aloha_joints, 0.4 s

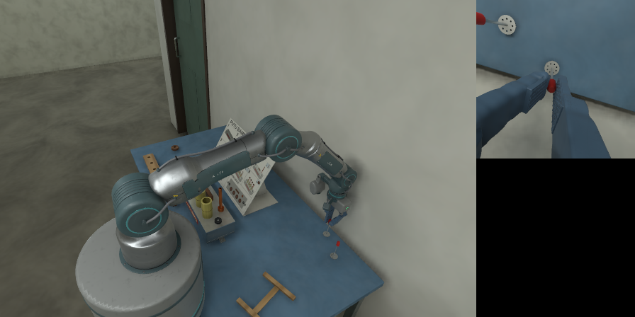R joints 4 71 63 0 46 -6, 728 -47 85, 0 0 -100, -3 100 0, 11. Torso joints 341. Base. Camera -7 -583 1009, 39 70 -60, 88 -48 1
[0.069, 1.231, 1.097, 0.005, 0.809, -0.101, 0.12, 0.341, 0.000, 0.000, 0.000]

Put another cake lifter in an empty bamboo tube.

[0.069, 1.219, 1.103, 0.004, 0.814, -0.100, 0.00, 0.341, 0.000, 0.000, 0.000]
